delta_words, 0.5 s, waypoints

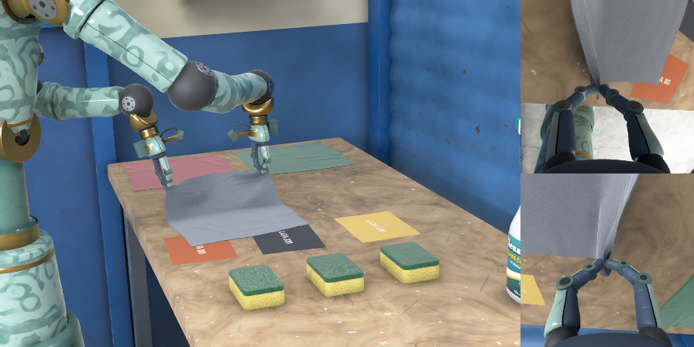R -19 485 1704, 0 100 0, -47 0 88, 0, tips 0 -8 95, 0 3 94. L -197 481 1613, 32 93 -16, 45 -29 -85, 0, tips 0 -4 96, 0 -14 97. Camera 1417, -1 28 96, 100 4 0

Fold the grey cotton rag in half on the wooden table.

R right 5 up 12 near 10t500506497i500493496 L right 4 up 13 near 8 tipnear 6 tipright 3t500497498i500506498
